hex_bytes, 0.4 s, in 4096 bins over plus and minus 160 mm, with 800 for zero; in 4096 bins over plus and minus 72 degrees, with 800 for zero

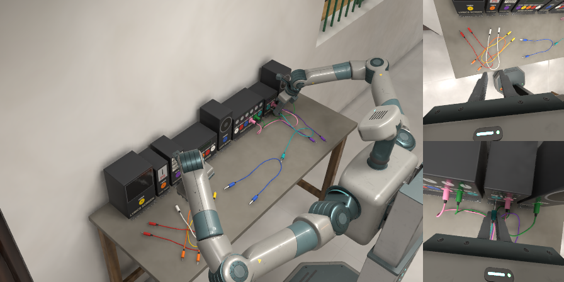R 361 1522 1829, -25 94 23, 68 0 74, 14. L -15 1268 1043, 10 96 25, 66 -25 71, 34. Base. Camera 1580, 1 69 73, 100 -2 0

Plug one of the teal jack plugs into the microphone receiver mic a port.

8AB7FF83C8077F3803FFF800800800800800800BBF800800800
